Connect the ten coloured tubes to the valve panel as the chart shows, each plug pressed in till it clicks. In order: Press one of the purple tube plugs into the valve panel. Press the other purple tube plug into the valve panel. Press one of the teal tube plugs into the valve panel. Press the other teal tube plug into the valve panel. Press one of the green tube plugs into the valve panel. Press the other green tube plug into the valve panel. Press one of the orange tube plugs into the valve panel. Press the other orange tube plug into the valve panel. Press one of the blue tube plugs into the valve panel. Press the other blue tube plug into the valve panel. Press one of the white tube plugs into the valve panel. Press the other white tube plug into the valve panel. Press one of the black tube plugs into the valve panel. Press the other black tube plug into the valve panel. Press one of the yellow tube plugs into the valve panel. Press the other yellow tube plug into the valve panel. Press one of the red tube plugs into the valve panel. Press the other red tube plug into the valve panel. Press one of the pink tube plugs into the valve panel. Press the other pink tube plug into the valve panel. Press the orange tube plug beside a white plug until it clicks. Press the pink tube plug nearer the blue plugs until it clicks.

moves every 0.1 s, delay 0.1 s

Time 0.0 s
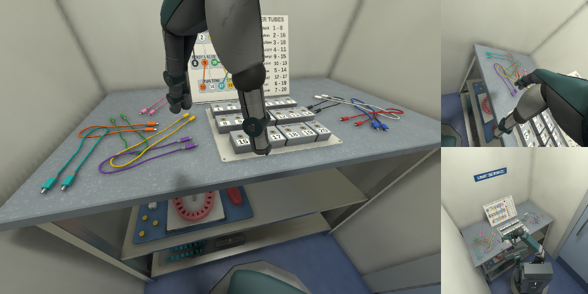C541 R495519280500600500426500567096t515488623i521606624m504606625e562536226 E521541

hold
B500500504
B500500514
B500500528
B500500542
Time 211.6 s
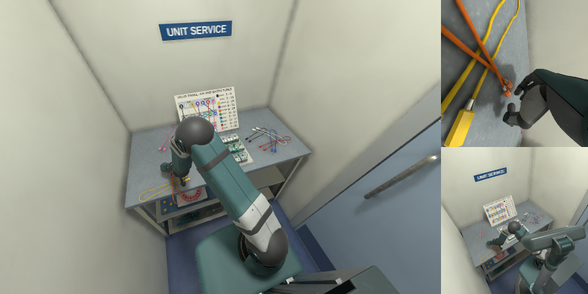C547 R425682375502572569400500502012t517528607i517567608m506543574e481563314 E481547

R502501482
R502500484500498500500
R502500490
hold
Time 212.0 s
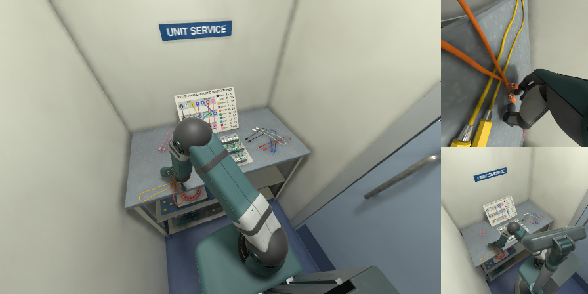C547 R425684369500572569400500499012t517528607i517567608m506543574e480562312 E481547

hold
Rt500505500i500495500
hold
Ri501495500
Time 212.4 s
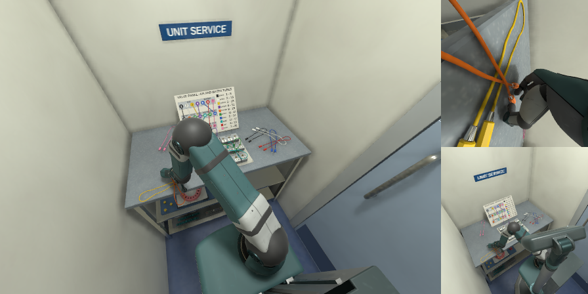C547 R426684368499572569400500499012t517528607i517566608m506543574e480562312 E481547

Ri501494500
Ri501495500
Rt500501500i500495500
Rt500498499i500499499
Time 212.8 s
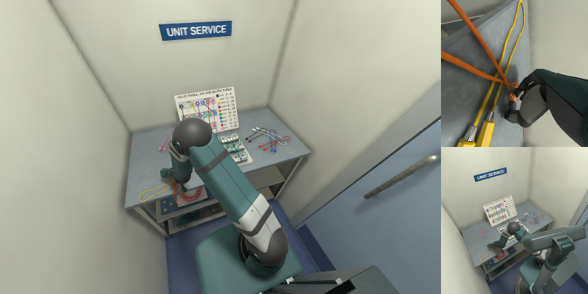C547 R426684368499572569400500499004t517532607i518559608m506543574e480562312 E481547

Rt500501498i500498498m500501498
Rt501502498i501497498m500500497
Rm500500497
Rt501503500i501497499m500500497
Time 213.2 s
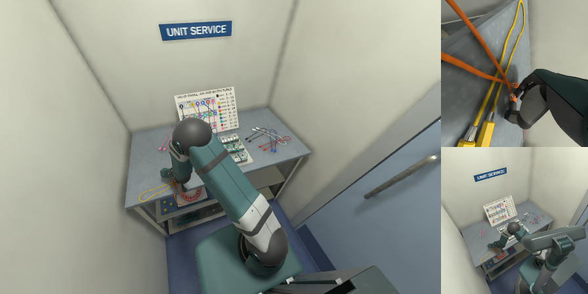C547 R426684368499572569400500499004t517532605i518558607m506544573e480562312 E481547

Ri500496499m500500497
Rt500503499m500500497
Rt500502499i500497499
Rt500501499i501499499m500500501
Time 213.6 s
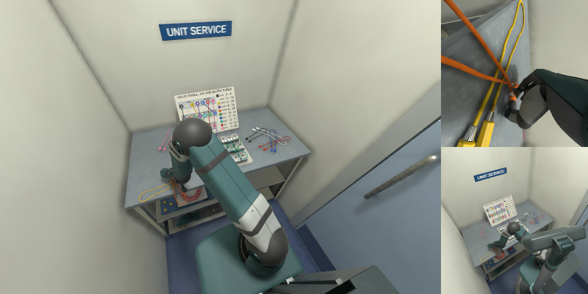C547 R426684368499572569400500499002t518534606i518557608m506543569e480562312 E481547

Rt500498500i500501500m500500502
Rt500496501i500504499
Rt500494501i500505499
Rt499493500i499508499m500500502
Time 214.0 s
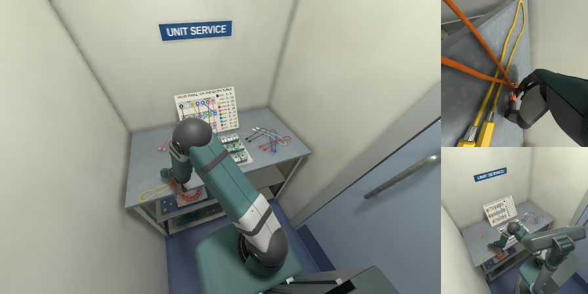C547 R426684368499572569400500499004t518532606i519559608m507543570e480562312 E481547

Rt499497500i499506500m500500503
hold
Rm500500502
hold
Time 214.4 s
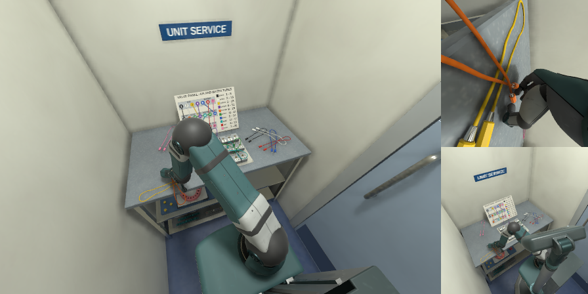C547 R426684368499572569400500499013t517527606i518566607m506543573e480562312 E481547

Rm500500501
hold
hold
R500488500
